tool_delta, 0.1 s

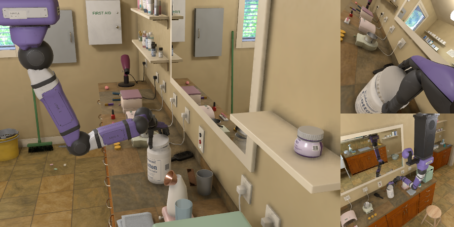R -65 698 1524, 7 98 18, 44 -19 88, 93, tips 15 -12 121, 21 103 119, 4 104 122, -12 101 120, -28 93 103. Base. Camera 925, 0 35 94, 100 0 0

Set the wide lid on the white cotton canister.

R500501506500500500493t497514501i499491502m502491501r500495501l500500500 B500500500
